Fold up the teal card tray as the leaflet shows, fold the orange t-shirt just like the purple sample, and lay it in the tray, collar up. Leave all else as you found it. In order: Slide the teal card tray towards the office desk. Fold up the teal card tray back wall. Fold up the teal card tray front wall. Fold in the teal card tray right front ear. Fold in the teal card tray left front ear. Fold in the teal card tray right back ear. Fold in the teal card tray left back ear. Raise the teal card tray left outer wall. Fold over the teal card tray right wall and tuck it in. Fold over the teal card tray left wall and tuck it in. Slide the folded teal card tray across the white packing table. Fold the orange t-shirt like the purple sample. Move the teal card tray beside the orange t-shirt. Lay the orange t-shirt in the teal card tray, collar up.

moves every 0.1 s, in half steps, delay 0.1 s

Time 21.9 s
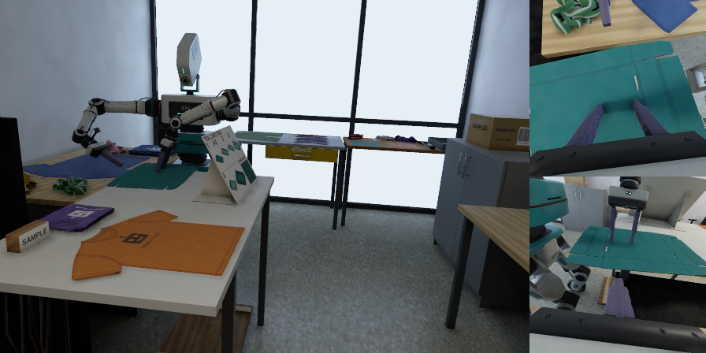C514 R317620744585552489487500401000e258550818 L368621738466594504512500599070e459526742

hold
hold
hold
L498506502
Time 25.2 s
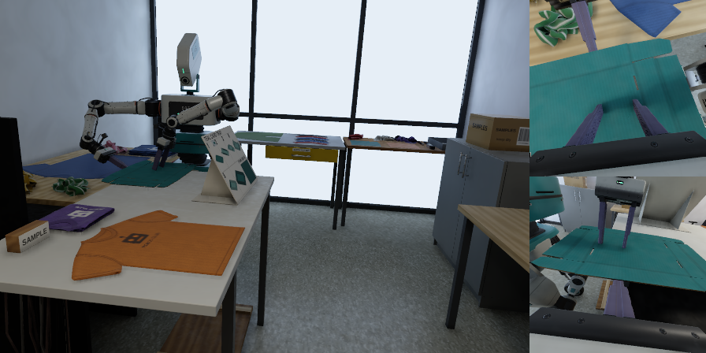C514 R327624743586550489487500401000e259551814 L363621746466594507522500598070e454526742

R508476497500500502500
R512476497501500506500 L500512502
R514478498503500508500
R518480498503500510500
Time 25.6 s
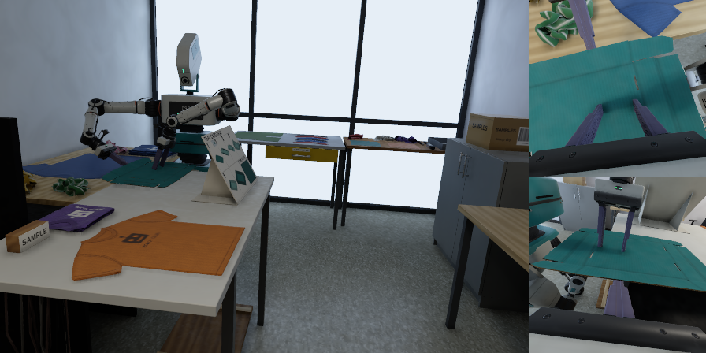C514 R328620743584553489487500401000e258550816 L363620746466594507521501598070e455526742

R520482498501500512500
R525482497501498510500
R527484497503498510500
R527486495503500510500
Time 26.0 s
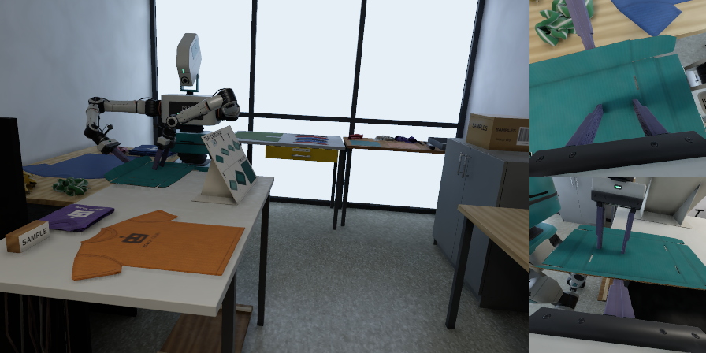C514 R331617742578562489487500401000e258547816 L364620746467594507521501598070e455526742

R527488497501500510500
R528492499501500510500
R527496497501500510500
R527500497503498510500
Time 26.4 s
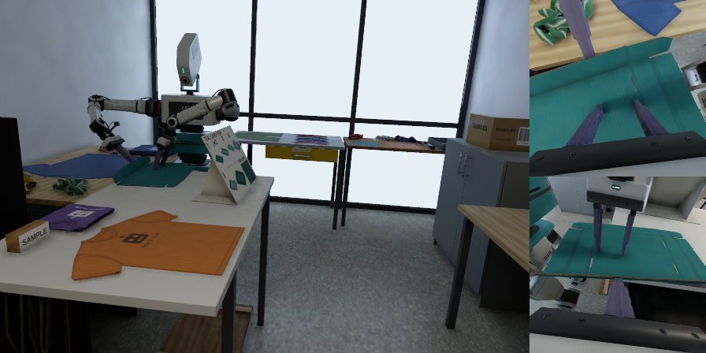C514 R335614742571569490486500401000e259544814 L364621746467594507521500598070e454526742

R526504499503498510500
R520504498501500506500
R516504500
hold
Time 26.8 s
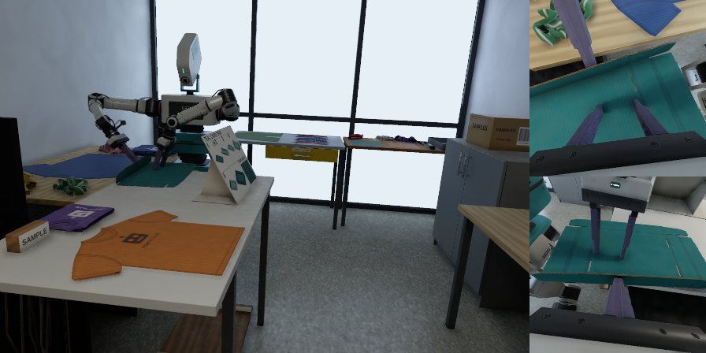C514 R339614741566575491487500401000e260541810 L364621746467594507521500598070e454526742

hold
R506504501
hold
hold
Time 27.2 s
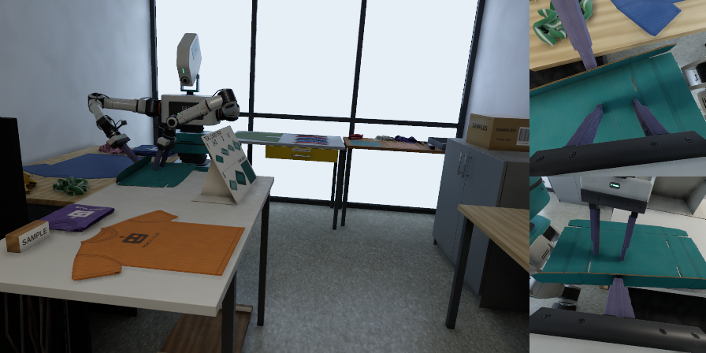C514 R340614741566575491486500401000e260541810 L364621746467594507522500598070e454526742

L496508502
L496510502
L496512502
R506504501500498498500 L496514502
R508504501500490498500
R512504499502482498500
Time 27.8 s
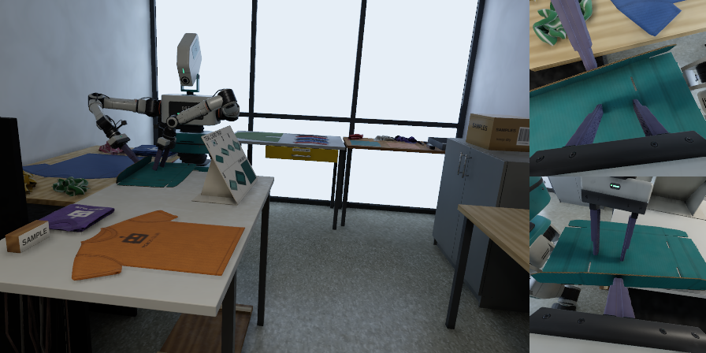C514 R340614741566574491488499401000e260541809 L364621746467594507522500598070e454526742

R514506500502484500500
R516508500
R516510500
R516512500
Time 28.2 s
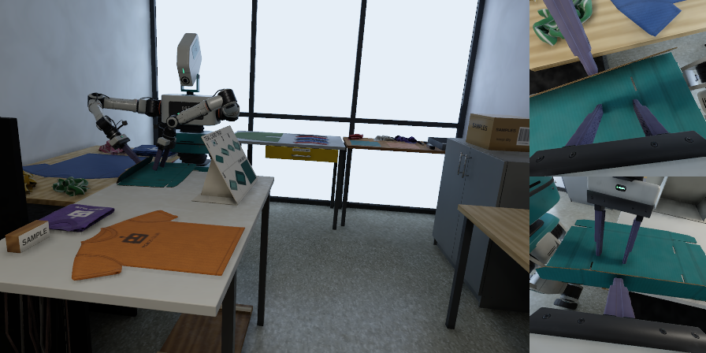C514 R342615741567574497496500400000e262541805 L364621746467594507522500598070e454526742

hold
hold
hold
R496500500
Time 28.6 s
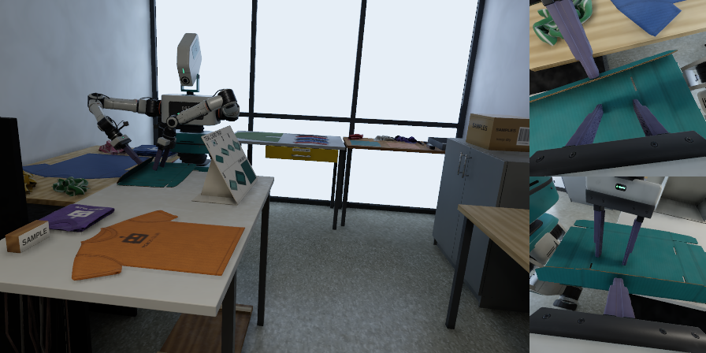C514 R344615741567574497496500400000e262541804 L364621746467594507522500598070e454526742

R490494501
R484494500501498494500
R482498500499498488500
R478504501500500486500
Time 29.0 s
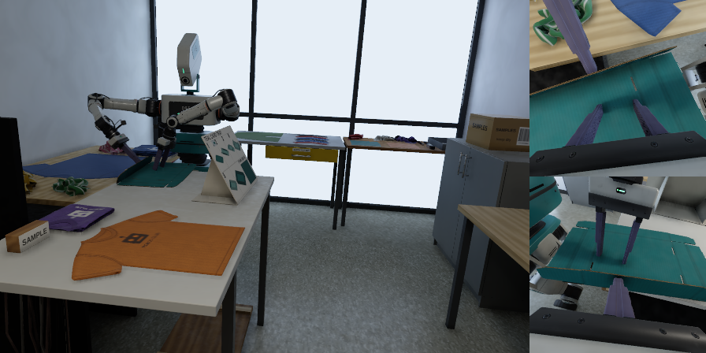C514 R341614741569572498497500400000e262542805 L364621746467594507522500598070e454526742

R476506501500500484500
R476508501500500484500
R478510499500500486500
R486508500499500490500
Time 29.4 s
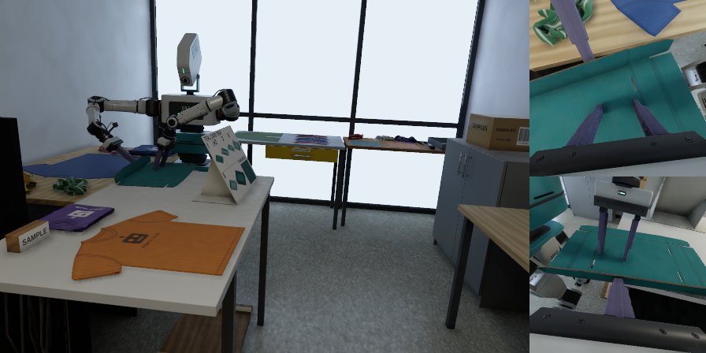C514 R336615741577564498497500400000e260546809 L364621746467594507522500598070e454526742

R494504499
hold
hold
R508498501501500506500
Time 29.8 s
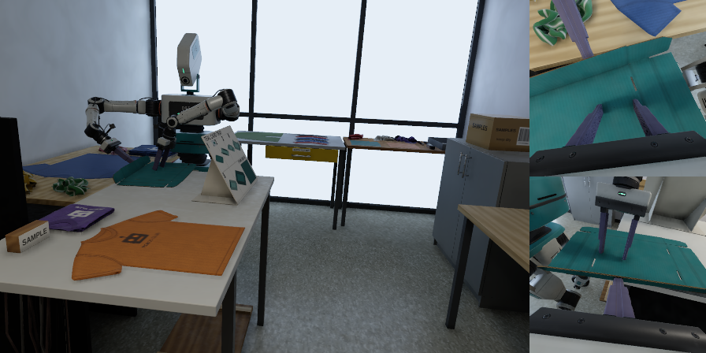C514 R335615741579562497497500400000e260547810 L364621746467594507522500598070e454526742

R516496500503502512500
R522496499500502514500
R524496499500500516500
R526498499500500516500
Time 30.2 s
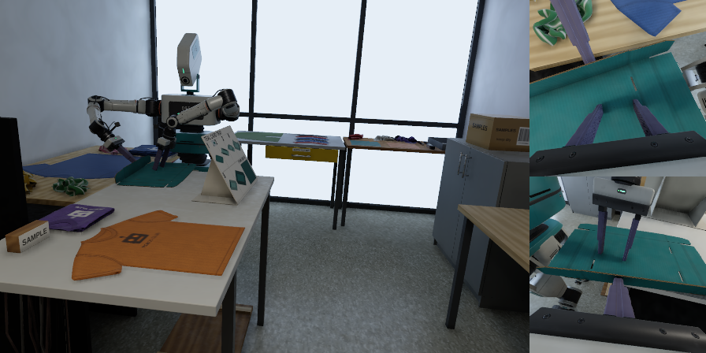C514 R338614741573569497496500400000e260545809 L364621746467594507522500598070e454526742

R527500497500500514500e511474475
R527504497501500512500e511476475
R526506499501500510500
R524510501501500510500
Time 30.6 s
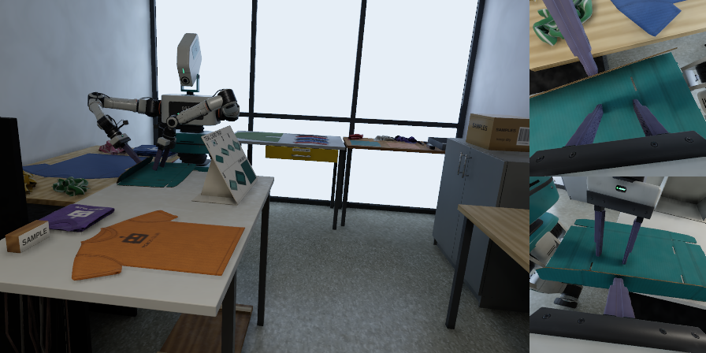C514 R343614741565576497496499400000e262540805 L364621746467594507522500598070e454526742

R522512501501500508500
R522512499501498508500
R520510500501498506500
R516506500502500502500
